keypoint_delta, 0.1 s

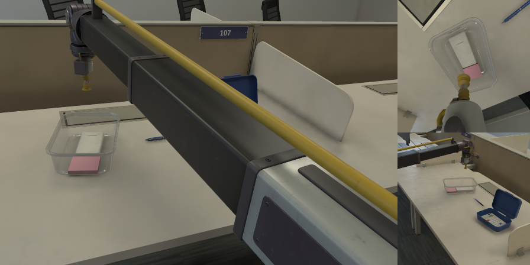R -287 360 949, 0 100 0, 100 0 -4, 40. Camera 544, 3 44 90, 100 -7 0

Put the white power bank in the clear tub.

done
